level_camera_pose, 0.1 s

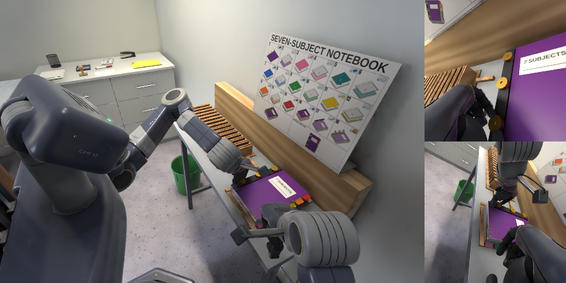R 127 479 264, 0 100 0, -1 0 100, 19, tips 17 24 106, 17 70 108, 6 44 74, -10 41 66, -21 39 60. L 94 552 502, 0 100 0, -48 0 -88, 11, tips 17 -27 106, 18 -62 107, 7 -44 73, -10 -41 66, -22 -40 59. Base. Camera 594, 0 60 80, 100 1 0
R532620316500600500499500600019t500500500i500500500m500500500r500500500l500500500 L524638375500600500452500412011t500500500i500500500m500500500r500500500l500500500 B500500500

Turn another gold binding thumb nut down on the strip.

R532620316500600500499500600018 L523638375500600500452500412000t501487494i502512493m500500497r500500497l501499497
